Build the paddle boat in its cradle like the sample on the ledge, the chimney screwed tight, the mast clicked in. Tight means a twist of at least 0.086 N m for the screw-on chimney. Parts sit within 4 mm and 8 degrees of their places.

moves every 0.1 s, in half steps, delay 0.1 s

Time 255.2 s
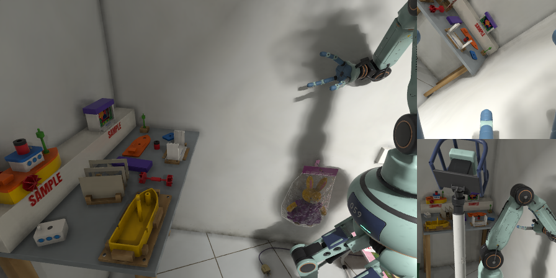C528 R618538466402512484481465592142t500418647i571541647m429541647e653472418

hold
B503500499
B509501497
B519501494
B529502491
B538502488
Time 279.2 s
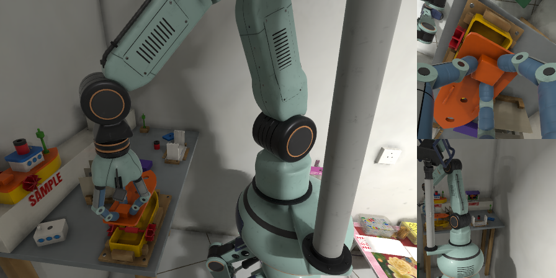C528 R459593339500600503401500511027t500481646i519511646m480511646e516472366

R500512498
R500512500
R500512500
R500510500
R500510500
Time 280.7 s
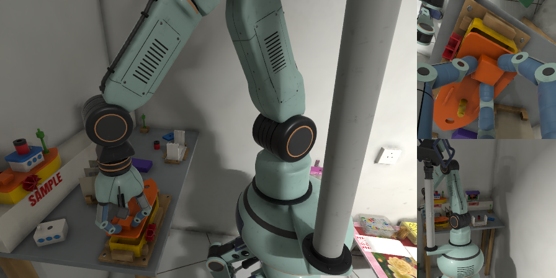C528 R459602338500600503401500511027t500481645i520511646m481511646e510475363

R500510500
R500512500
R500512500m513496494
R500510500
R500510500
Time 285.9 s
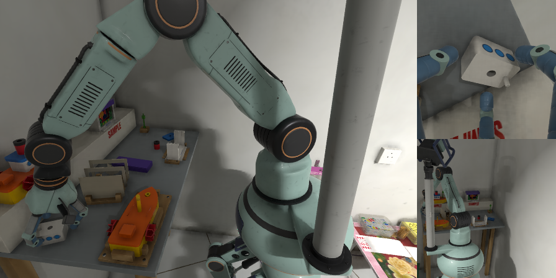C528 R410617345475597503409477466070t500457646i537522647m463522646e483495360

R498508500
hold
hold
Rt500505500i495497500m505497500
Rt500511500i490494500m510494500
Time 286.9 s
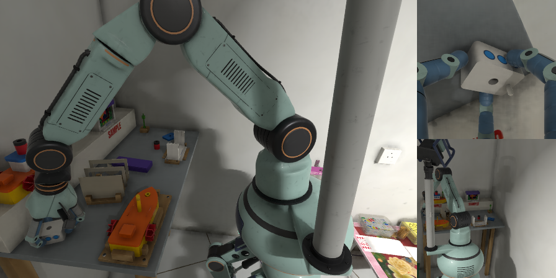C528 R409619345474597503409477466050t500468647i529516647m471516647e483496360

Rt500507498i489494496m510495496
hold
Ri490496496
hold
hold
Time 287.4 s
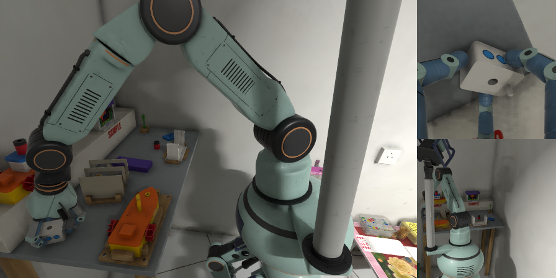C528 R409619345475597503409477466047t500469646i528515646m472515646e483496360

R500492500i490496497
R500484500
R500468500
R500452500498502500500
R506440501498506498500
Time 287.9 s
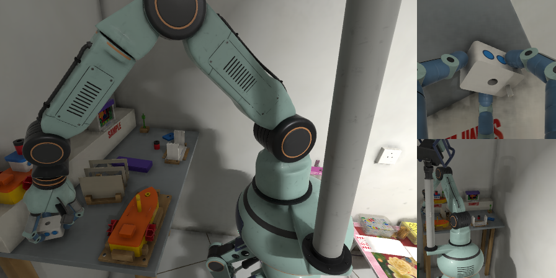C528 R409614345474597503409477466047t500469646i528515646m472515646e485494361

R514434502498516496500
R529444505495532495500
R541456507493546493500
R550468510493558491500
R558478513493568491500
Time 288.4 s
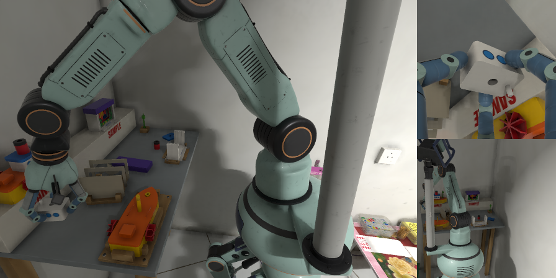C528 R416600346479598505402480494047t500469646i528515646m472515646e494485363

R562484512495572491500
R564482512497574490500
R562482512497572492500
R562482512499574492500
R562482512501574494500
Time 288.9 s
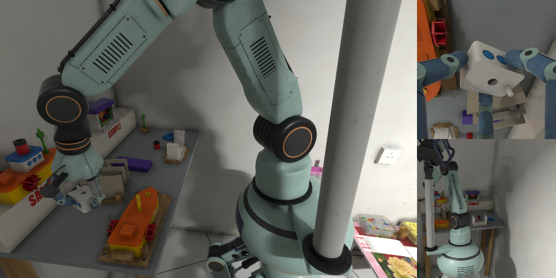C528 R436594350493599512424487563047t500469646i528515646m472515646e504478365

R562482512503574496500
R564484512505574495500
R562484510505572495500
R558486511508570497500
R554490511510566499500t500506498m510497498
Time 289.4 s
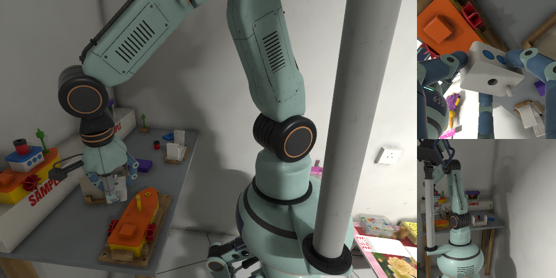C528 R451590353504599517474485595047t500469646i528515646m472515646e511474366

R543500509508550499500
R531506504506536499500
R516510502504520498500
R506510501502508498500
hold
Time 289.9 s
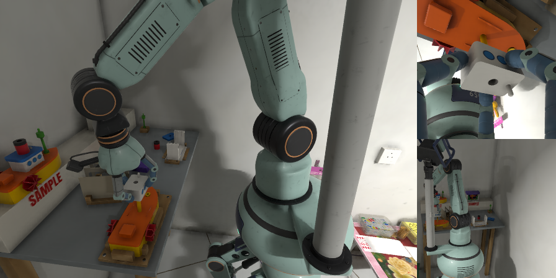C528 R460591354511597520509479597047t500469646i528515646m472516646e514473367

hold
hold
R500502500
R500504500502502500500i490497497m510496496
R500506500504502498500
R498508500
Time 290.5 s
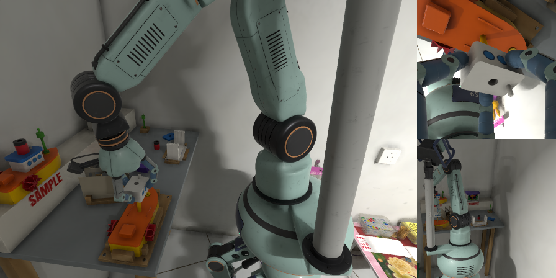C528 R460592354512597521510478597047t500469646i528516646m472515646e513473366

R498512500502502498500
R500512500
R500510498
R500510500
R500510500
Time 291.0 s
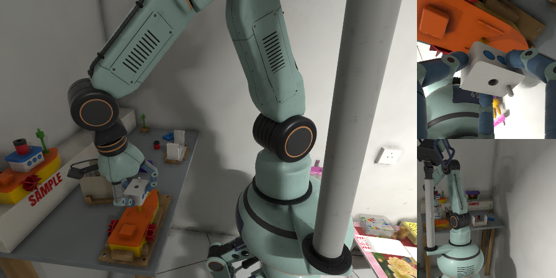C528 R460594354513597522511477597047t500469646i528516646m472515646e511474365

R500510500
R500512500
R500512500
R500510500
R500510500
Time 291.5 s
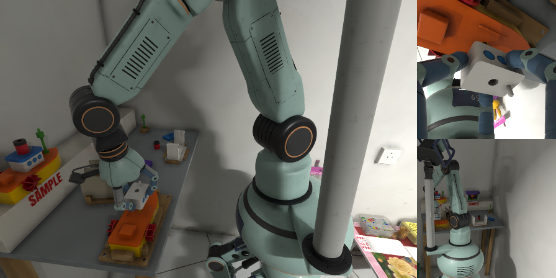C528 R460598354513597522511477597047t500469646i528516646m472515646e508476365

R500510500
R500512500
R500512500
R500510500
R500510500
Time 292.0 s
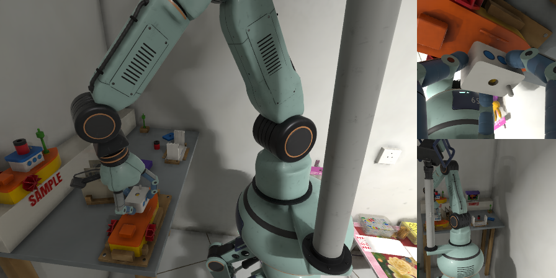C528 R460601354513597522511477597047t500469646i528516646m472515646e507477364

R500510500
R500510500
R500510500
R500512500
R500512500t500506498m510497497
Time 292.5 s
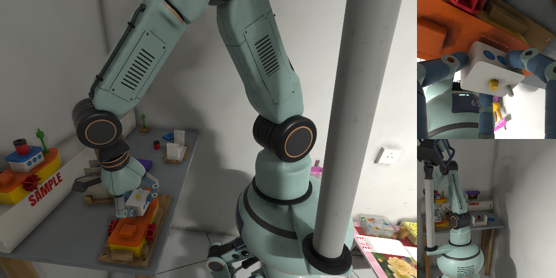C528 R460603354513597522511477597047t500469646i528516646m472515646e505477363

R500510500
R500510500
R500510500
R498508500
hold
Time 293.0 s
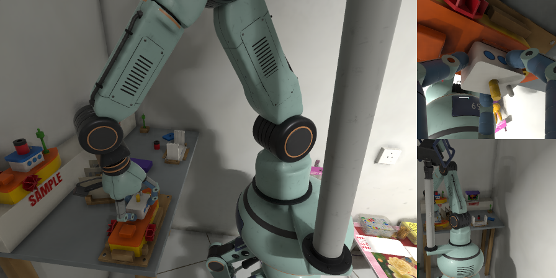C528 R460606354513597522511477597047t500470645i528516646m472516646e503479363

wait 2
Rt500503499i495498499m505498499
Rt500501500i499500500m501500500
Rt500498500i502501500m498501500
Rt500496500i503502500m497502500
Rt500492500i505503500m495503500
Rt500493501m495503500
Ri503502500
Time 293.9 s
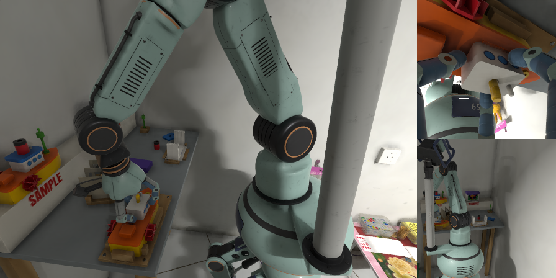C528 R460606354513597522511477597058t500463646i532519646m468519646e503479363

hold
Rt500499500
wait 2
R500490500
R502476500
R502456500
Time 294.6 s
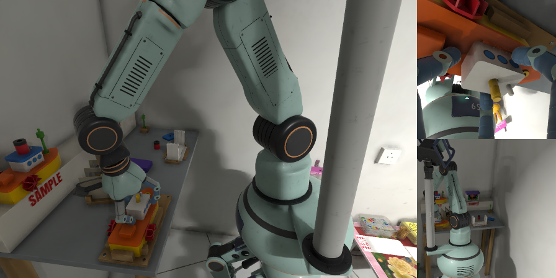C528 R460605354513597522511477597064t500460646i534520646m465520646e504478363

R500438502
R500434514504500501500
R500440534509500505500t500494500i506503500m495503500
R500458563517502508500
R499480587523504509500t500495500
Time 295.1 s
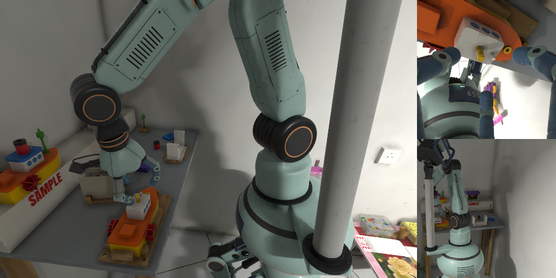C528 R460589360510596526511473596070t500457646i537521646m463521646e516472368

R497498609530504512500
R497508621534504516500
R498512629536504518500
R498512629536502518500
R496514628534502518500
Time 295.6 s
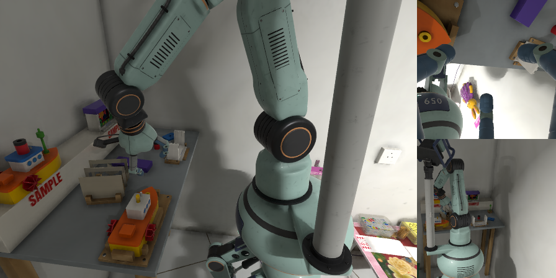C528 R460589391500586551520450584076t500454646i540523646m460523646e517471372

R496514631532502518500
R496512631520506518500
R498510631506508515500
R498510633487510512500
R497510635471514510500
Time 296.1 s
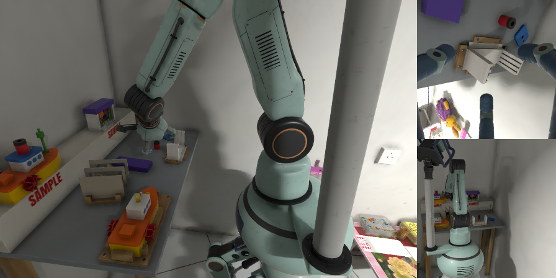C528 R460592423493575565531440573076t500454646i540523646m460523646e513473377

R498508627463516507500
R497506619460516505500
R494504618462516505500
R495506620462516503500
R495508620460516501500
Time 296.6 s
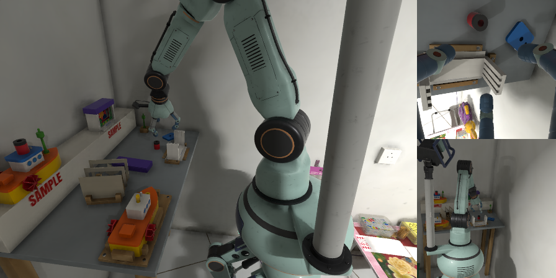C528 R460594459496594535548471583076t500454646i540523646m460523646e509478397

R492512618458516501500
R495518607462516501500
R496530585472514499500
R497540557482510498500
R497550529492504499500
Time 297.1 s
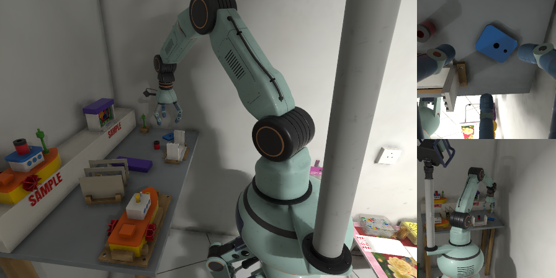C528 R460600486499600502560498580076t500454646i540523646m460523646e502496423

R499554510498502500500
R500552502500500500500
R500542500
R500528498
R500516498
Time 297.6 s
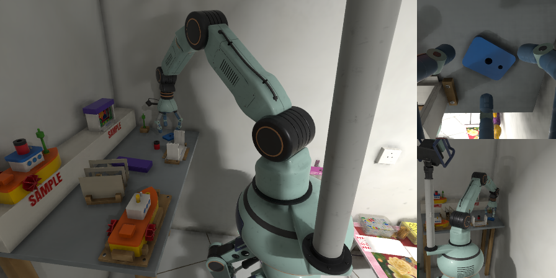C528 R459613488500600499561500579076t500454646i540523646m460523646e499503428

hold
hold
R500500502
hold
R502502500
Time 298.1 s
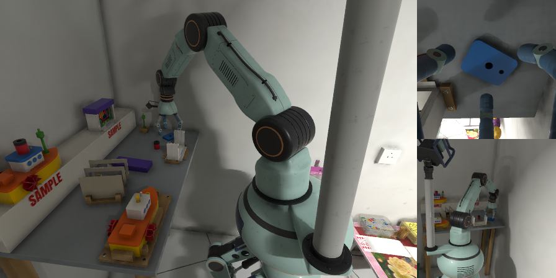C528 R459614488500600500561500579076t500454646i540523646m460523646e499503428

R504506498
R506512497
R508520499
R508524499500502500500
R504520498
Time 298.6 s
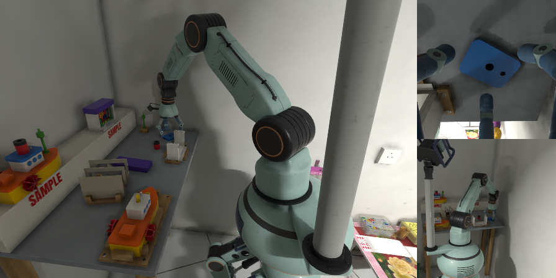C528 R461618488500600500561500579076t500454646i540523646m460523646e499504428

R500512498
hold
hold
Rt500509500i492496500m508495500
Rt500512500i490494500m510494500
Rt500512500i490494500m510494500
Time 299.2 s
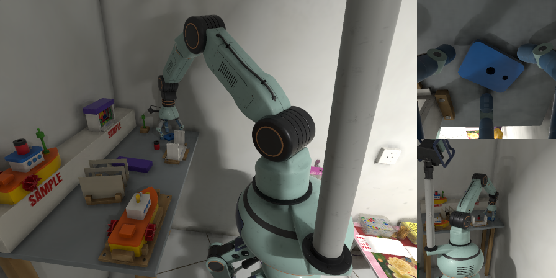C528 R461620487500600500562500579067t500459646i536521646m464521646e498505429

Rt500512500i490494500m510494500
Rt500507500
Rt500503499i495498499m504498499
Rt500503498i491496497m509496497
hold
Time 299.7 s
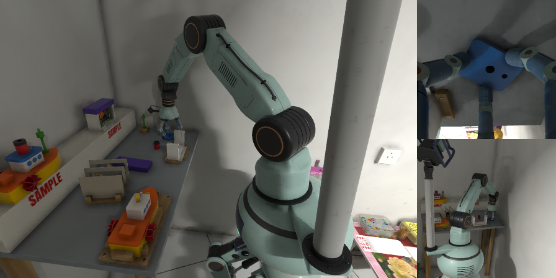C528 R461620487500600500562500579046t500472646i529515647m471515647e498505429

R500502500
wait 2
R500494500
R500484500
R500466502
R500446502
R500428500
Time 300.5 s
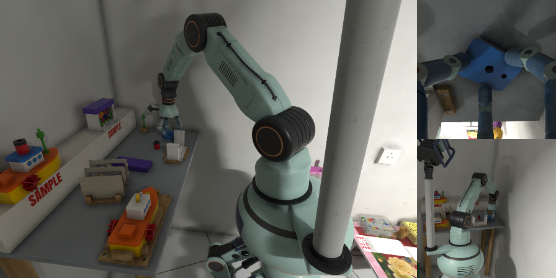C528 R461616487500600500562500579046t500472645i529515647m471514646e499503428

R500418496
R500420484500498500500
R502432466500496500500
R500450437500492500500
R501470411498488500500
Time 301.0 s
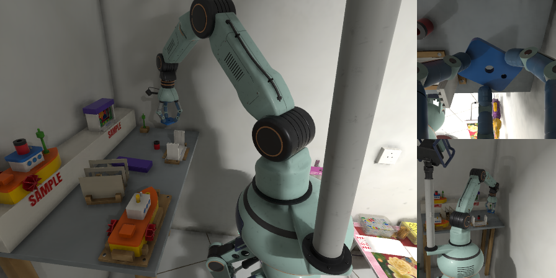C528 R461595482499600501560500580046t500472645i529515647m471514646e505490417

R501484391498486498500
R501492377498486498500
R502494371498486500500
R502496373498486500500
R502496373498484500500
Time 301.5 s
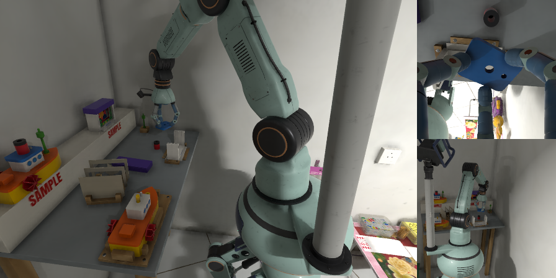C528 R461591451499600500549500587046t500472645i529515647m471514646e511477398

R502496371498484500500
R502496371498484500500
R502496371498484500500
R502496371496486499500
R502496371496486499500
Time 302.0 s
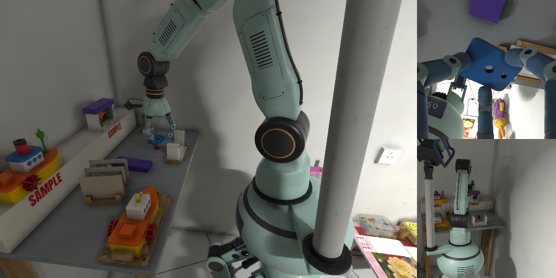C528 R461590416499600500535500594046t500472645i529515647m471514646e520471382

R500496371498484500500
R502496369498484500500
R502496371496486500500
R500496371496486500500
R501498375496484500500
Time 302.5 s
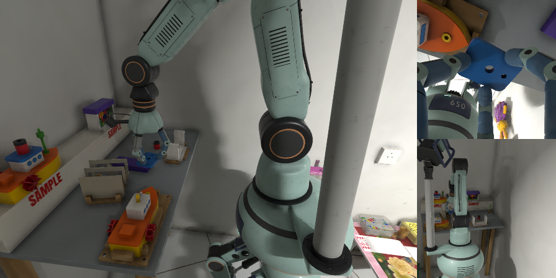C528 R461589385499600500523500597046t500472645i529515647m471514646e525468376

R502500383496486500500
R501506407498490500500
R500512432498492498500
R499514460
R500512482496498500500
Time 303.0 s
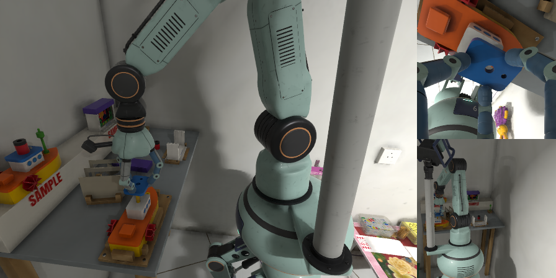C528 R460591356499600499511501599046t500472645i529515647m471514646e523469372

R500508496
hold
hold
hold
R500502500
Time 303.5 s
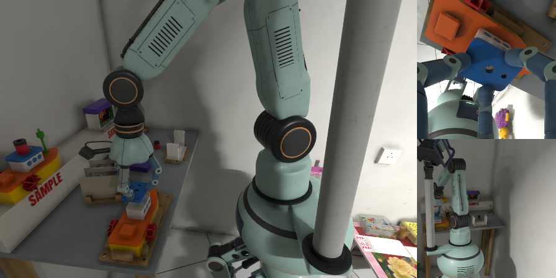C528 R460592355499600498511502599046t500472645i529515647m471514646e522469372

R500504500502502500500
R500506500504502500500
R500508500
R500510500
R500512500
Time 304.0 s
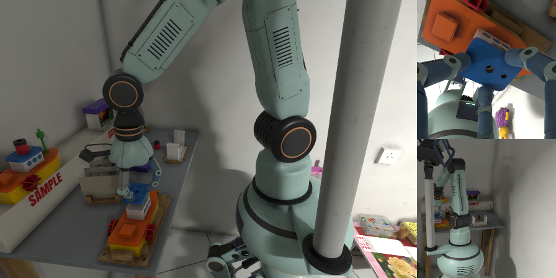C528 R460594355499600500511501599046t500472645i529515647m471514646e521470372

R500512500
R500512500
R500512500
R500510500
R500510500
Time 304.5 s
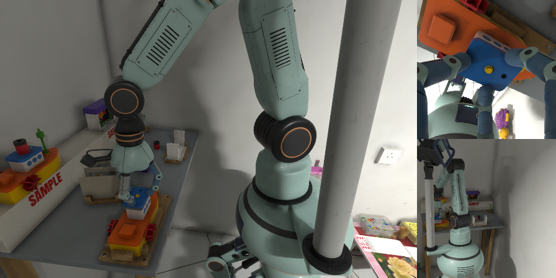C528 R460597355499600499511501599046t500472645i529515647m471514646e518471371

R500512500
R500500500
hold
hold
hold
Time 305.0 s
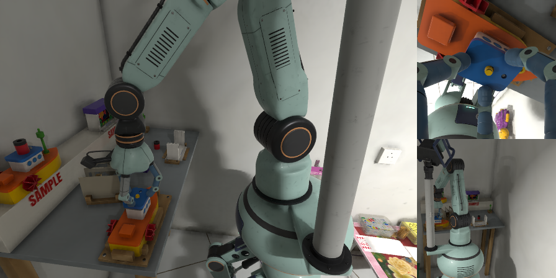C528 R460597355499600499511501599046t500472645i529514647m471514646e518471371

hold
hold
hold
R502496500
R502494500
hold
R500498500
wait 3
R500500500502500500500
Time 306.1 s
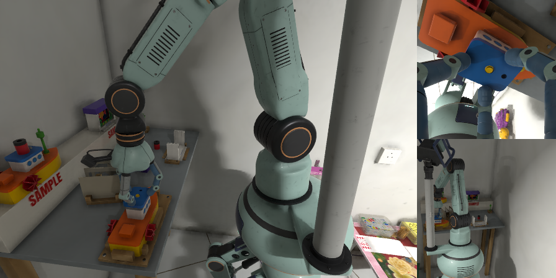C528 R461596355499600499511501599046t500472645i529514647m471514646e519470371

R500502500
R500506500
R500508500
R500510500
R500510500
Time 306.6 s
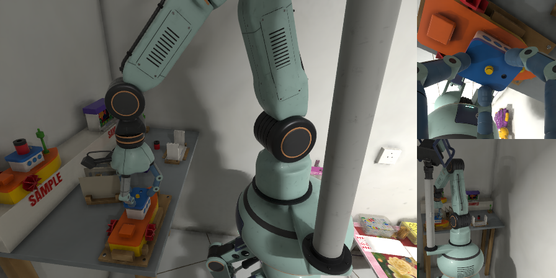C528 R461598355499600500511500599046t500472645i529514647m471514646e518471371

R500510500
R500506500
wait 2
Rt500502500i492498498m507498498
Rt500496501i498501499m502501500
Rt500490501i504504500m496505500
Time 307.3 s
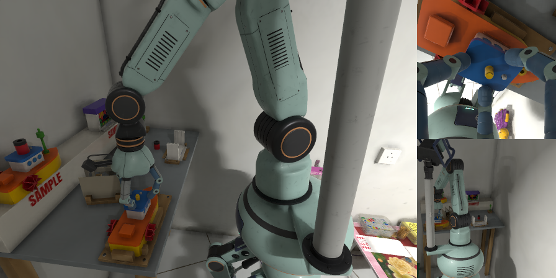C528 R461599355499600500511500599046t500472645i529514647m471514646e517471370

Rt500489501i506506500m494506500
Rm494506500
Rm497503500
Ri501501500m499501500
Rt500499500
